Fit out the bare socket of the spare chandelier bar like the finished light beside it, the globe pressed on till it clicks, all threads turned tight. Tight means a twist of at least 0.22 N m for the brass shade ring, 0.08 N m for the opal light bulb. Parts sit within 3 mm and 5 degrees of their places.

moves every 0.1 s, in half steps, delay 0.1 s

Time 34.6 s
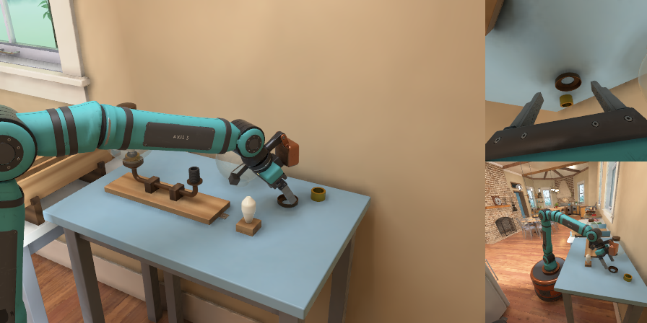C526 R527665532549582531448500585092

R509500508504494493500
hold
R500498500
hold
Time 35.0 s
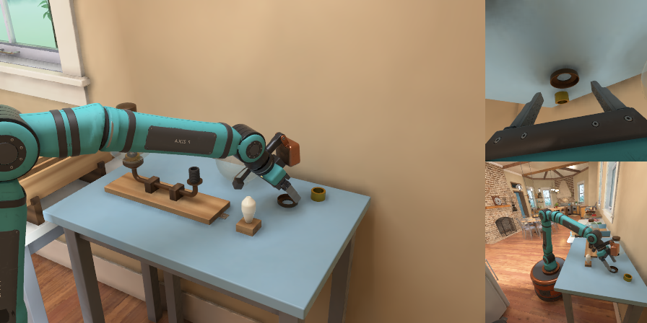C526 R528666534550580533445500584092

hold
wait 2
R502508501
R505518503499502497500
R508528505
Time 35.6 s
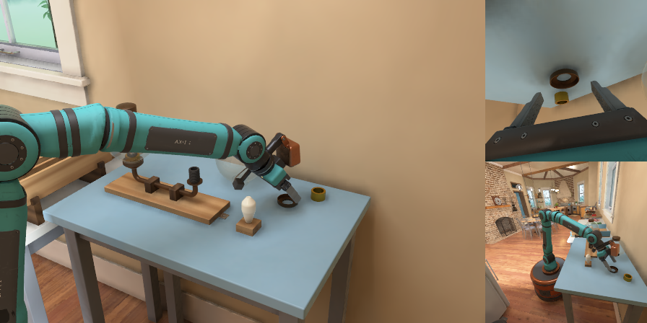C526 R528667534551580533446500584092

R510530507
R508526505
R505518503
R502508501
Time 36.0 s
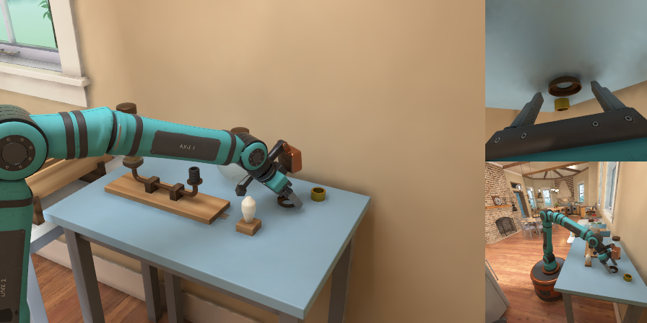C526 R530672535552579532446500584092

hold
hold
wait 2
R499496497500500500462
hold
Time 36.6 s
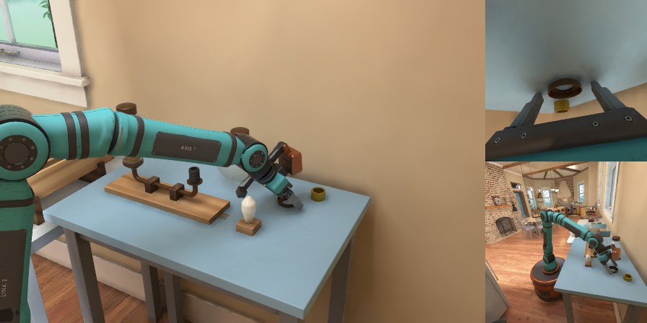C526 R530673535552579533446501584092

hold
hold
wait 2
R498490499500500500492
R498474499
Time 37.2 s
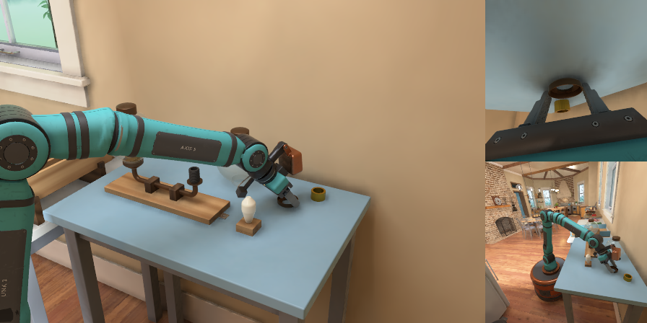C526 R530673535552579532446501584060

R487452499500498500500
R472430496500496500500
R445416493500494500500
R422410492502492501500
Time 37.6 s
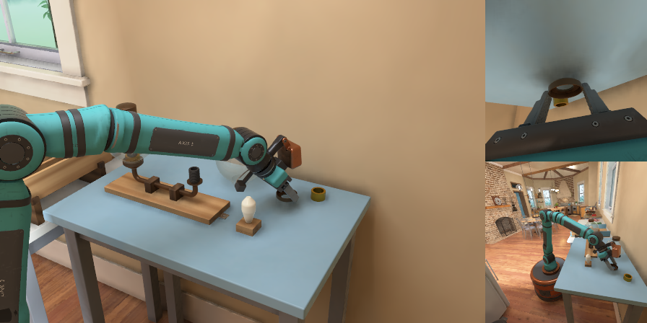C526 R528665535551579533445501583060

R401414489502492501500
R391422489500490500500
R386430488500488500500
R382434489500488500500
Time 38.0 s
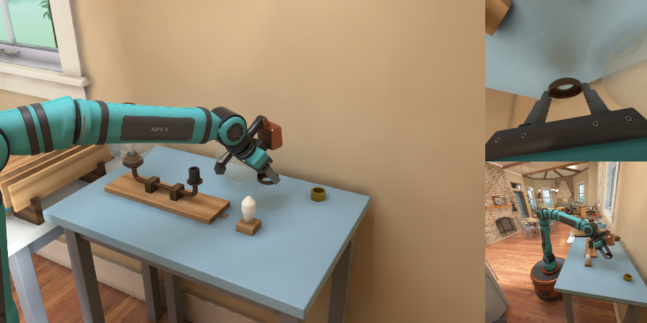C526 R508649533549579536440501580060

R380438487502488501500
R377440488500488500500
R376444487499488502500
R374448488500488500500
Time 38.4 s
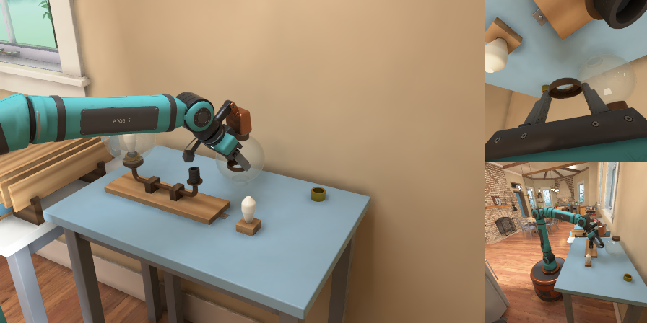C526 R490640532547579539435501576060

R379462487502490501500
R386482489501492501500
R413504490
R448524494500496500500
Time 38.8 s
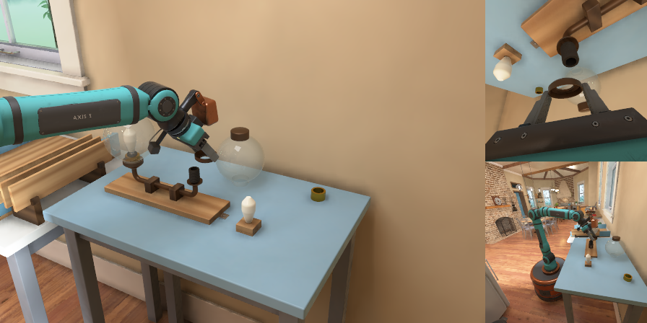C526 R469634530544579542431500572060

R476526496
R493518499
hold
hold
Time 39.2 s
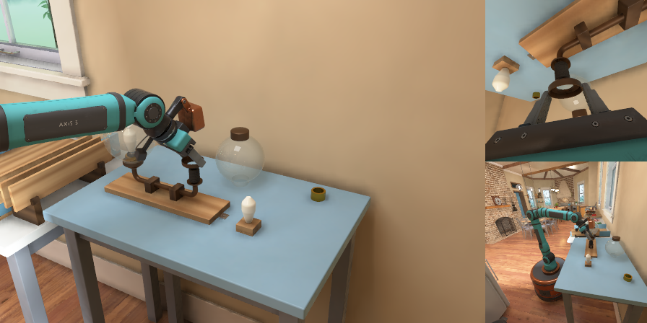C526 R464638529544579543430500571060

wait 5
R501500496
R501504496
R501508496
R500510497
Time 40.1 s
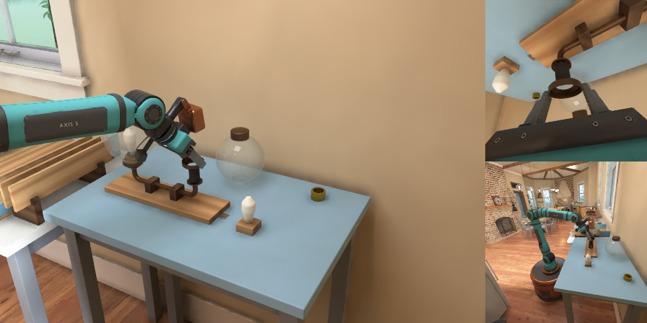C526 R465639529544579543430500571060

R499510499
R499510499
R499512499
R499512499
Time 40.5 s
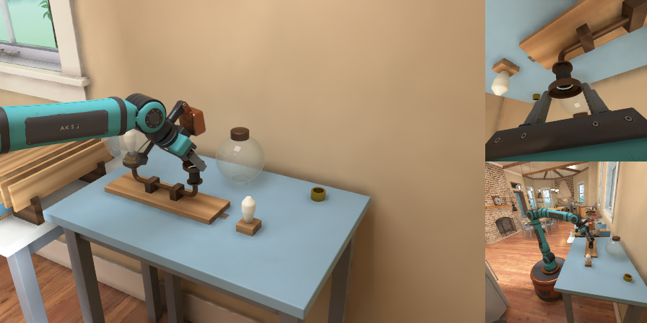C526 R465641529544579543430500571060

R499512499
R499510499
R499510499
R499510499
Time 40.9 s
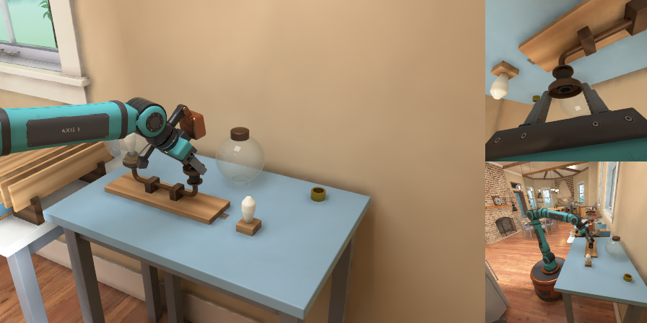C526 R465644529544579543430500571060

R499510499
R497510497
R497512497
R499512499
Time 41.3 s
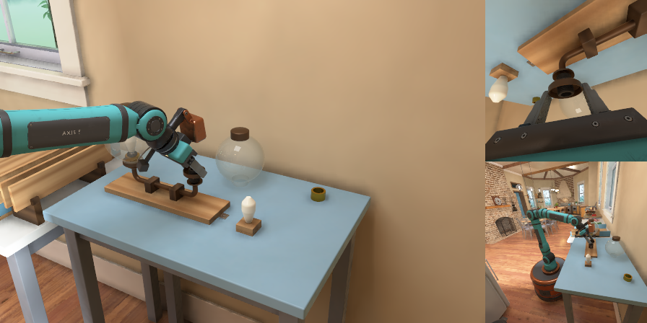C526 R465646529544579543430500571060

R499512499
R499510499
R499510499
R499510499
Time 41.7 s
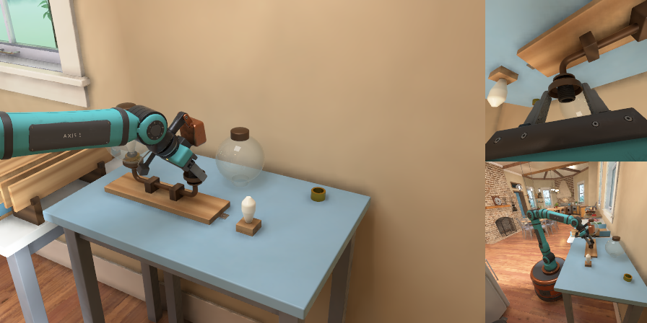C526 R465649529544579543430500571060

R499510499
R499508499
hold
hold
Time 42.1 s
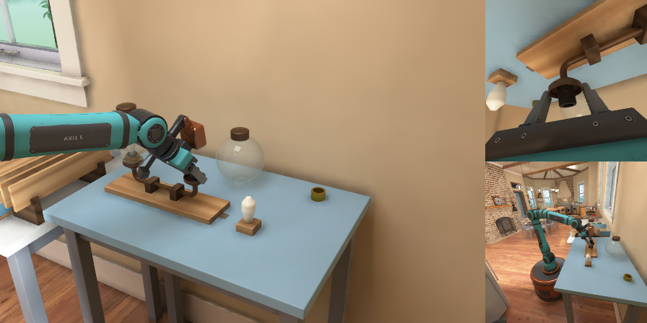C526 R465650529544579543430500571060

R499498499
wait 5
R497498500500500500517
hold
hold
hold
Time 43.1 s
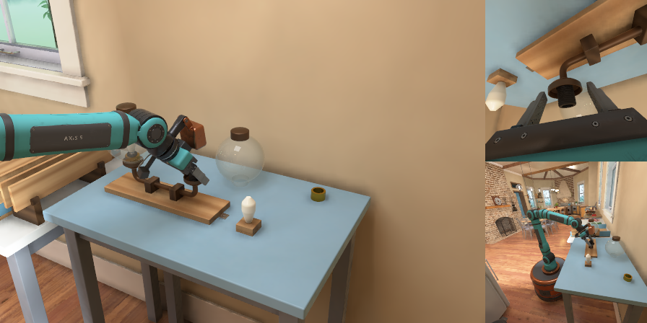C526 R465650529544579543430500571077

R499492499
R499480499
R501462499500498500500
R508442500497496500500
R527432501490488499500
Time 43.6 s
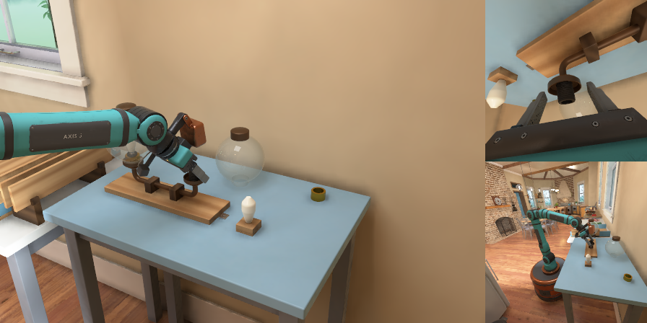C526 R465645529543579543429501570077

R562448509477474497500
R596472513465460495497
R616494518458448494500
R618502516456440495500
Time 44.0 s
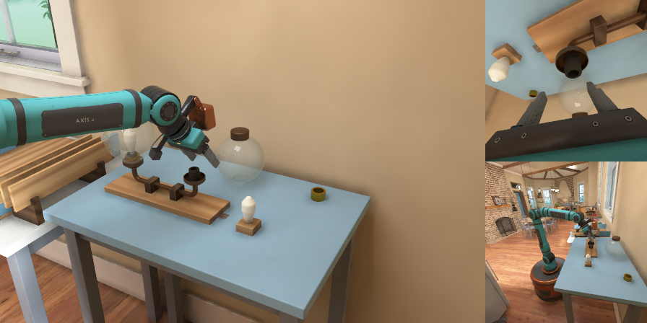C526 R477639531538585538418511557074

R613506514456436497500
R608508512457432499500
R607510513458432502500
R605510511462430503500
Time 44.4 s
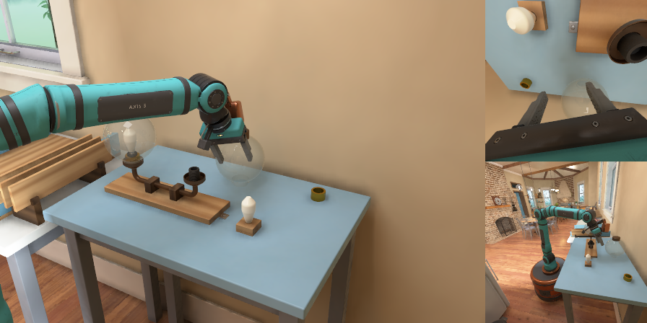C526 R497640534526593526404523516074

R606510511464428506500
R606510512466428507500
R611510512468428511500
R614514515472430513500
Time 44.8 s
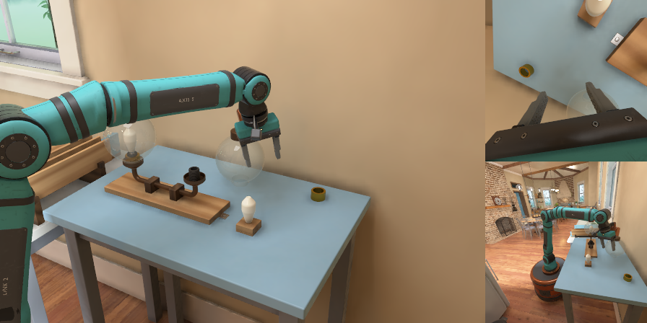C526 R516642536514598514407517468074

R615522514475432514500
R615532515479442514500
R612546514486458510500
R601560514492476506500
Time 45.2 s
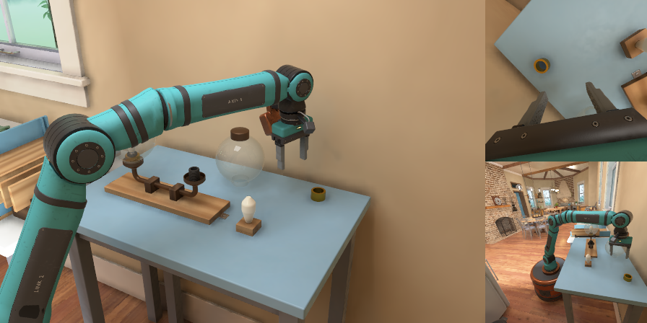C526 R537647539502600502426502433074

R578570511
R554572506
R528562503
R511546500
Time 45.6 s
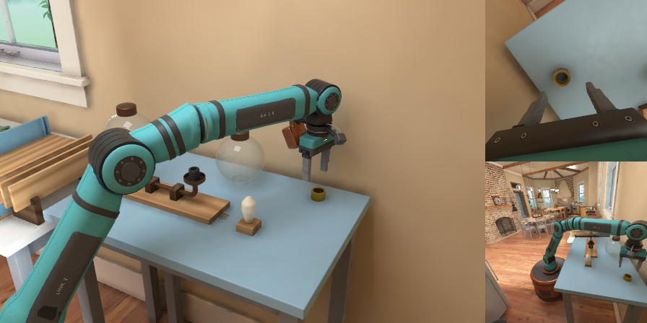C526 R551661541499600499431499428074

R503522500
hold
hold
hold
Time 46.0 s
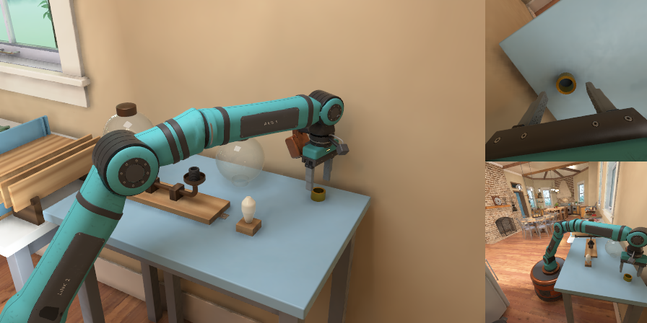C526 R551664542500600499430500428074

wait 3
R499508496
R500520494
R500530494
R500532494
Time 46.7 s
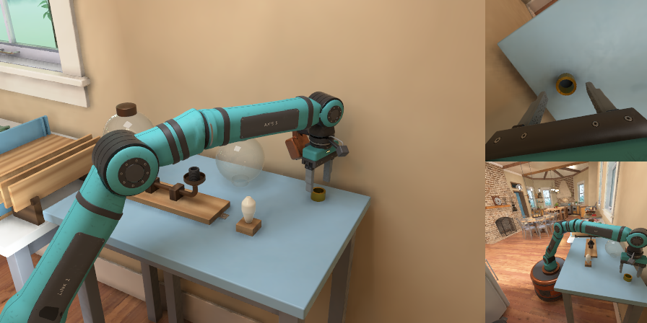C526 R552668541500600499430500428074

R499526496
R499520496
hold
hold
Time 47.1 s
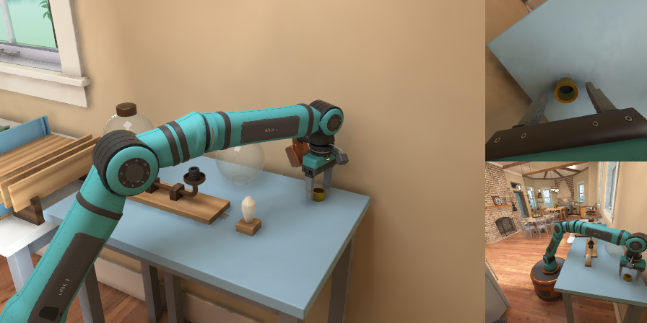C526 R552672541500600499430500428074

hold
hold
R499498499
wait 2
R499496499501498499460
R499496499501498499460
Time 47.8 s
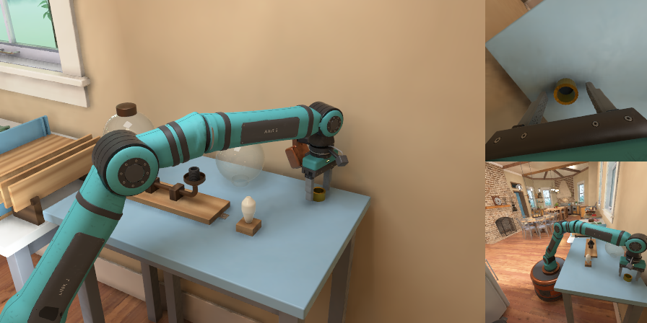C526 R552672541500600500431500428059

R499496496500500500471
hold
hold
R499496499
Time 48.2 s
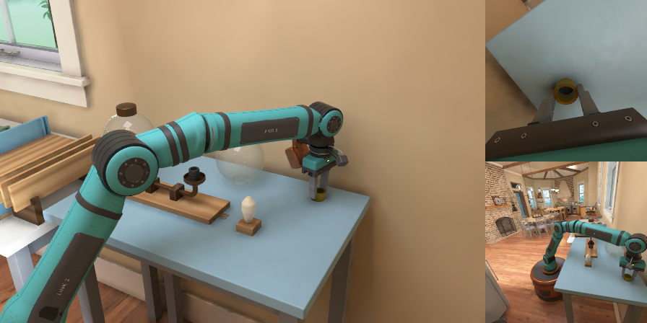C526 R552672541500600499431500428041

R499490499
R499476499500498500500
R492454497501492499500
R482428495501484499500
R461412493501476499500
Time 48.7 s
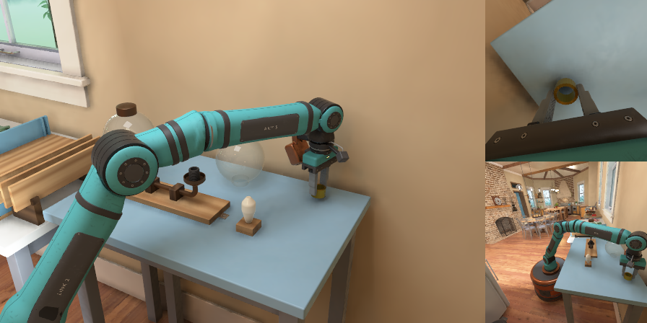C526 R550664541501600500435500424041

R434408489500468500500
R413418486500462503500
R401430483501458502500
R397444480500456500500
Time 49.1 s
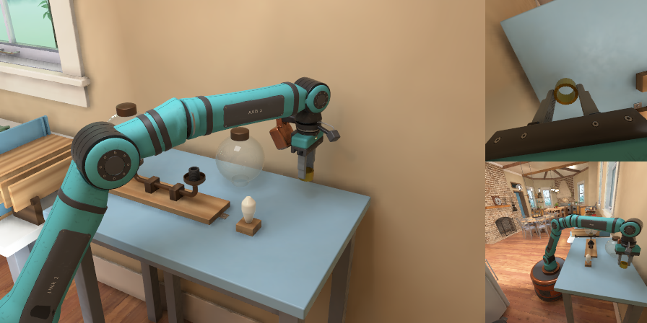C526 R535650539500600500455500411041

R396456482500456500500
R395464483500456500500
R397470484501456502500
R399472483501456502500
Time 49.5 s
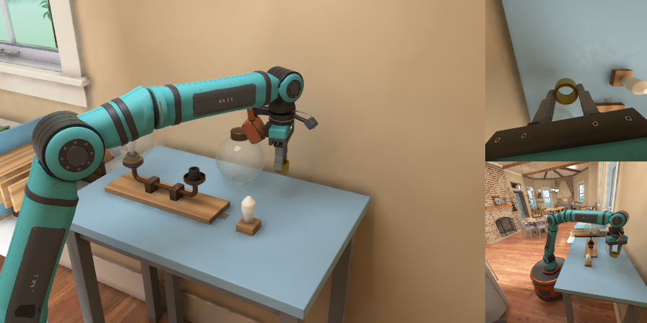C526 R519645536500600500477500403041

R397472483500456500500
R398474482500456500500
R396474482500456500500
R394474483500456502500
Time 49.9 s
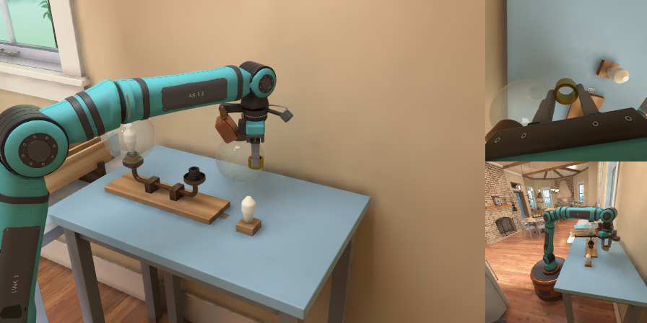C526 R501641534500600500504500400041

R391474483500456502500
R387474481500458500500
R382474480500458500500
R382478478500462500500
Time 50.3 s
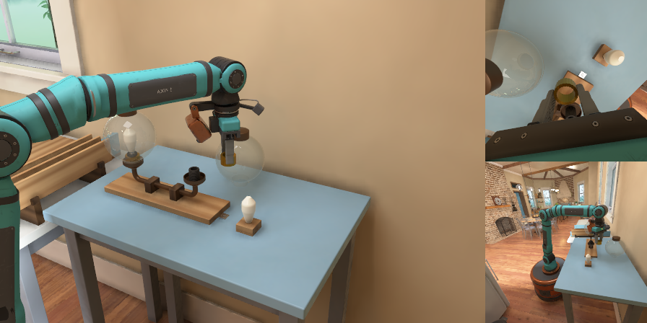C526 R479637530500600500534500406041

R388484481499466502500
R411494485499474502500
R441508491500484500500
R468514493500492500500
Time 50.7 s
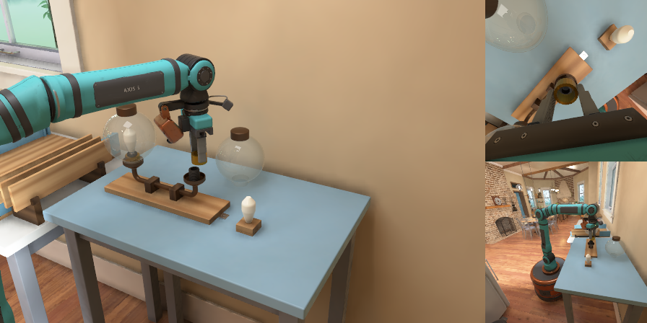C526 R464637528500600500547500412041

hold
hold
hold
hold
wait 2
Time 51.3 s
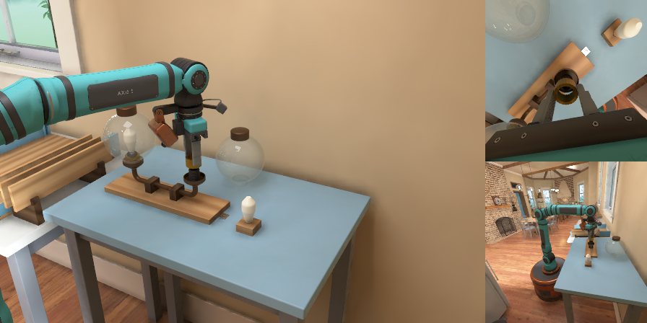C526 R463638528500600500548500412041

hold
E500493
E500479
E500466
E500467
hold
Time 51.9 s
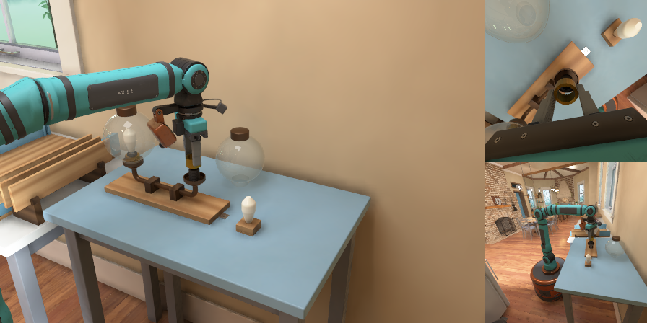C526 R463638528500600500548500412041

hold
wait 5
R498498499
R499500497
R497504496
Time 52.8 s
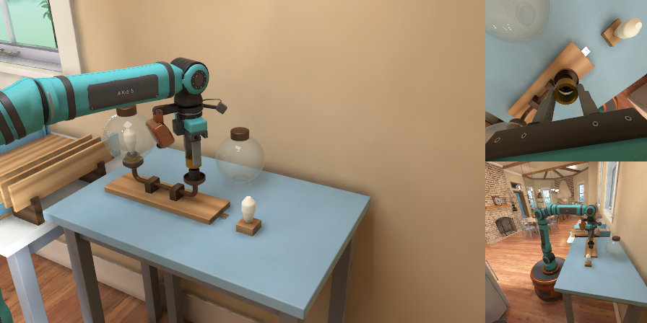C526 R463638528500600500548500412041

R497508496
R497510496
R499510497
R499510497
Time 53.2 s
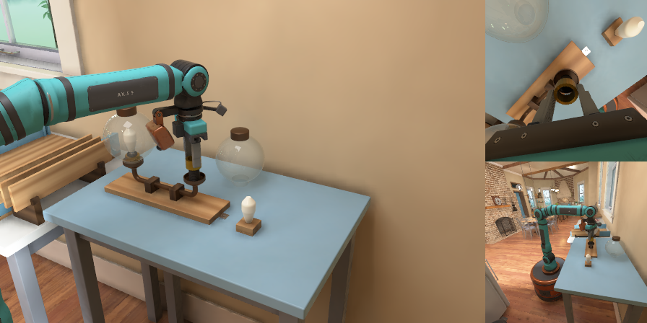C526 R463640528500600500548500412041

R499510497
R498510499
R498510499
R498510499
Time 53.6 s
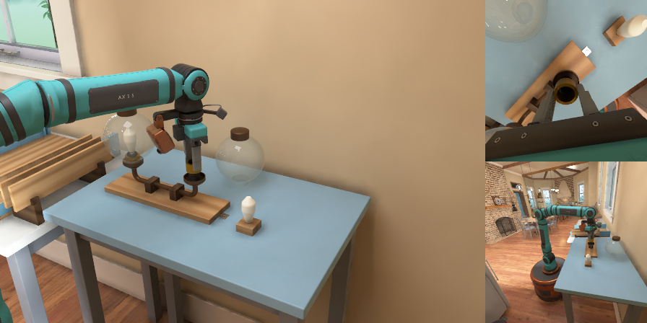C526 R463642528500600500548500412041

R499510497
R499510497
R499510497
R499512497
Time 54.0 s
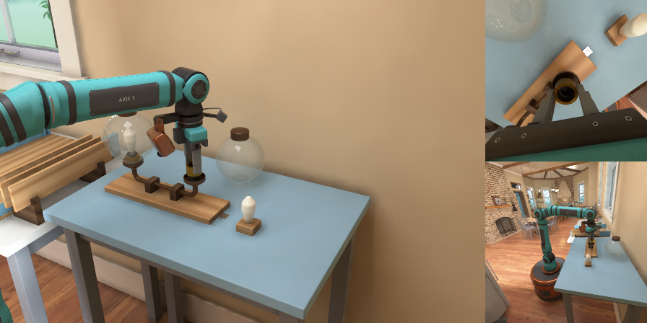C526 R463644528500600500548500412041

R499512497
R499510497
R498510499
R498496499
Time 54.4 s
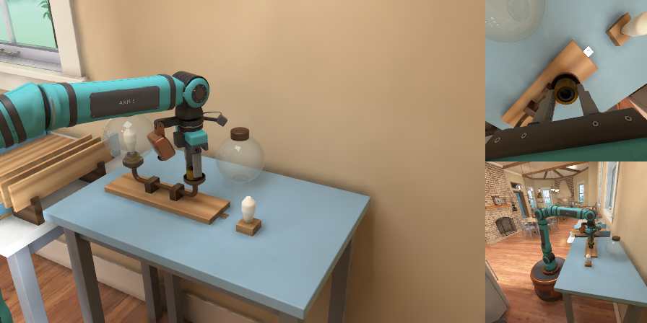C526 R463646528500600500548500412041

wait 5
R498496499500526500500
R498498499500556500500
R498498499500590500500
R498498499500612500500
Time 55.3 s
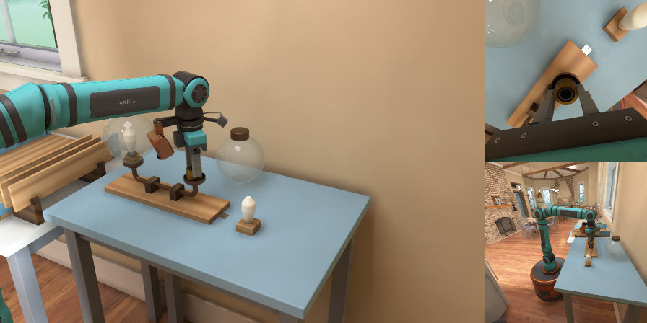C526 R463646528500600500522500402041

R498498498500626500500
R498498498500630500500
R498498498500630500500
R499498498500630500500
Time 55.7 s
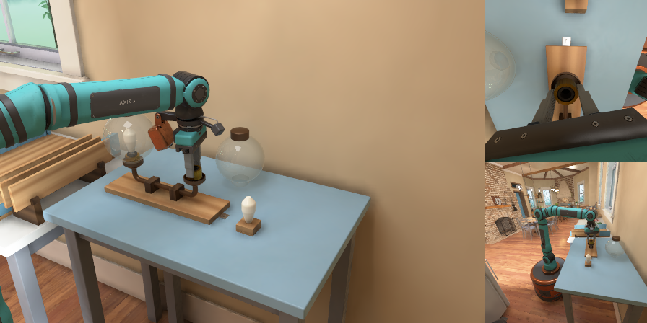C526 R463646528500600500447500415041

R499498498500632500500
R500498497500632500500
R499498497500632500500
R499498497500630500500
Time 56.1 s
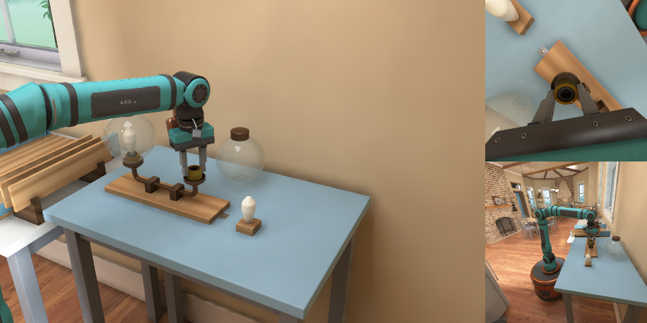C526 R463647528500600500402500480041

R499498496500630500500
R498498496500630500500
R497498496500632500500
R498498494500632500500
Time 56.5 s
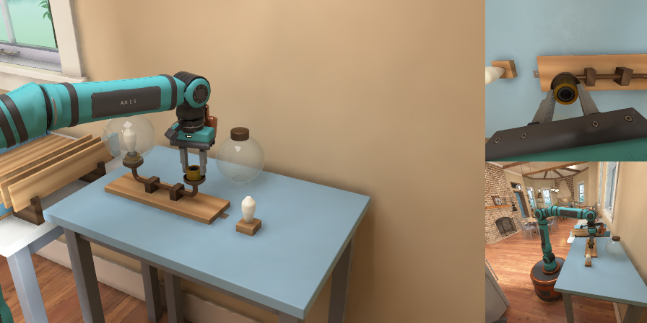C526 R464647528500600500412500548041

R497498495500630500500
R497498494500630500500
R496498495500630500500
R496498494500632500500
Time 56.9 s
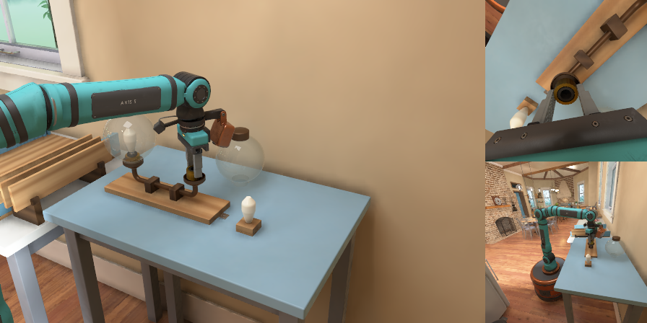C526 R464647528500600500474500596041

R497498495500632500500
R496498496500632500500
R495498497500630500500
R496498495500630500500
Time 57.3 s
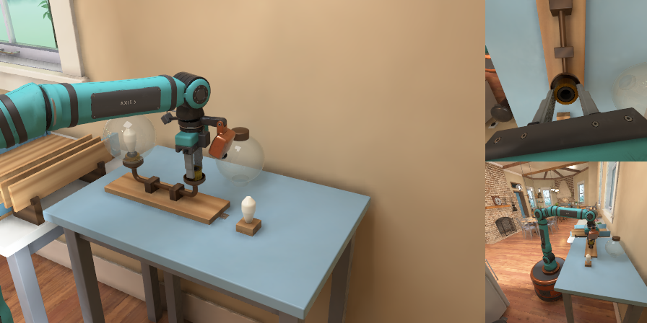C526 R464647528500600500560500580041

R495498496500630500500
R496498496500632500500
R495498497500632500500
R496498499500628500500
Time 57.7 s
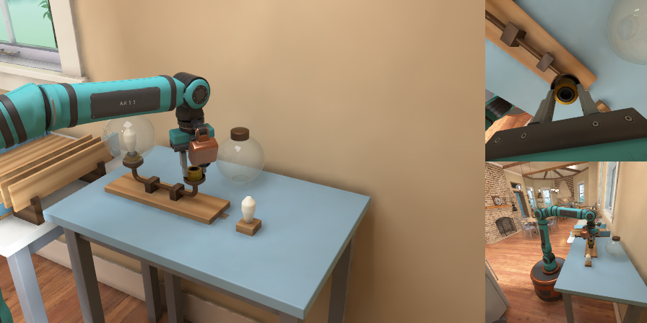C526 R464647528500600500599500512041

R496498498500612500500
R496498498500590500500
R498498499500556500500
R497498497500528500500
